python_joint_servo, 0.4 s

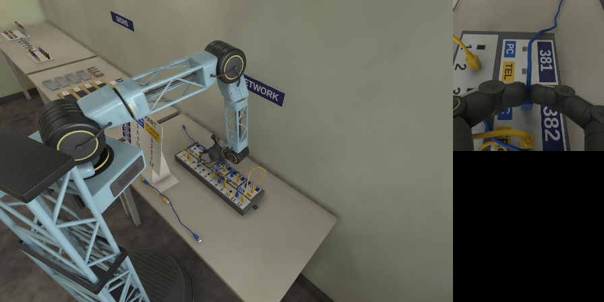R joints 29 76 -3 98 78 59 -83, 647 -92 84, 30 77 -57, 93 -36 0, 0, tips 0 -13 158, 30 111 167, 0 10 160, -30 114 166. Torso joints 772. Base. Camera -250 -558 1050, 68 26 -69, 41 -91 6
arm.servo_j([0.497, 1.321, -0.053, 1.708, 1.367, 1.038, -1.444])
arm.gripper.move(0.000)
arm.move_thumb(0.000, -0.013, 0.158)
arm.move_index(0.030, 0.111, 0.167)
arm.move_middle(0.000, 0.010, 0.160)
arm.move_ring(-0.030, 0.114, 0.166)
torso.move(0.772)
base.move(0.000, 0.000, 0.000)

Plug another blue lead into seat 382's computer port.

arm.servo_j([0.499, 1.345, -0.048, 1.687, 1.368, 1.033, -1.446])
arm.move_thumb(0.000, -0.009, 0.156)
arm.move_middle(0.000, 0.004, 0.157)
